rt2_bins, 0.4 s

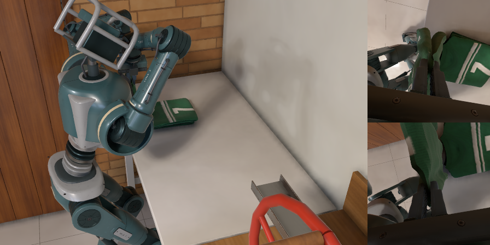R 214 144 1057, 2 31 -95, 98 -20 -4, 8. L 244 296 1056, -4 1 -100, 98 -20 -4, 6. Base. Camera -314 -1277 1863, 39 73 -56, 88 -48 -1

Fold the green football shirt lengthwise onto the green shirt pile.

0 128 128 125 128 128 128 237 128 128 125 128 128 128 245 128 128 128
